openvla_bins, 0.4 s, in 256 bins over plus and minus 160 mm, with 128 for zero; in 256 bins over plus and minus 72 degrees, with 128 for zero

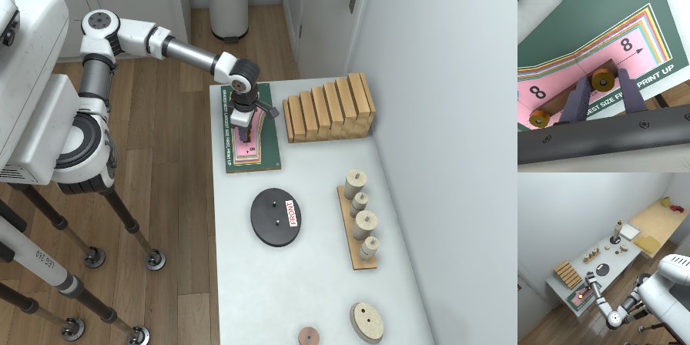R -38 -120 1191, -1 52 86, -29 82 -50, 37. Base. Camera 1010, 1 -52 -85

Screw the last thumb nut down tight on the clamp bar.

128 128 128 129 83 53 85 128 128 128
